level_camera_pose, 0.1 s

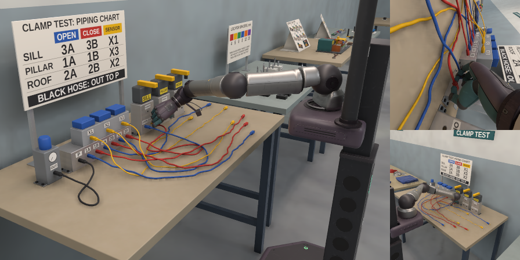R -170 640 1677, -59 74 34, -48 2 -88, 3, tips 18 33 107, 19 58 108, 6 45 63, -10 43 56, -22 42 51. Base. Camera 671, 1 37 93, 100 -2 0
R458660669441574534452502412003t500500500i500500500m500500500r500500500l500500500 B500500500

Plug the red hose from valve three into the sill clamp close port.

R457660670441573534452502412000t501511494i502490494m500500499l501499501
